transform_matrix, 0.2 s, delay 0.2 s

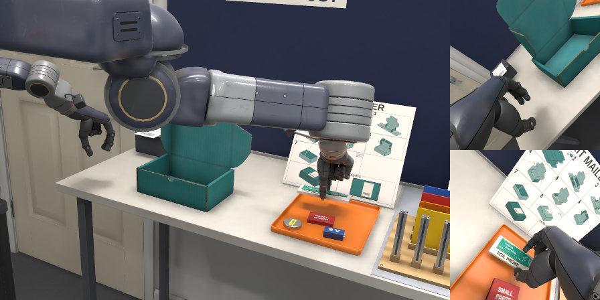R 630 -367 862, 0 0 -100, 100 5 0, 21, tips 16 22 124, 15 71 125, 6 45 63, -10 42 56, -22 42 51. L 442 201 914, 9 -1 -100, -96 26 -9, 34, tips 15 -22 125, 24 -71 125, 6 -71 125, -10 -40 66, -21 -39 60. Base. Camera -469 -616 1344, 85 41 -33, 45 -89 5
right matrix: -0.051 0.999 0.001 0.630 0.999 0.051 0.002 -0.367 0.002 0.001 -1.000 0.862; gripper: 0.021; thumb: 0.016 0.022 0.124; index: 0.015 0.071 0.125; middle: 0.006 0.045 0.063; ring: -0.010 0.042 0.056; little: -0.022 0.042 0.051
left matrix: -0.260 -0.962 0.086 0.442 -0.965 0.260 -0.010 0.201 -0.013 -0.086 -0.996 0.914; gripper: 0.034; thumb: 0.015 -0.022 0.125; index: 0.024 -0.071 0.125; middle: 0.006 -0.071 0.125; ring: -0.010 -0.040 0.066; little: -0.021 -0.039 0.060
base: 0.000 0.000 0.000

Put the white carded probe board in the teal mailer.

right matrix: -0.020 1.000 0.001 0.571 1.000 0.020 -0.001 -0.295 -0.001 0.001 -1.000 0.891; gripper: 0.006; thumb: 0.017 0.036 0.121; index: 0.017 0.058 0.122; ring: -0.010 0.043 0.056; little: -0.021 0.042 0.051
left matrix: -0.260 -0.962 0.086 0.442 -0.965 0.260 -0.011 0.202 -0.012 -0.086 -0.996 0.914; thumb: 0.015 -0.023 0.125; little: -0.022 -0.039 0.060
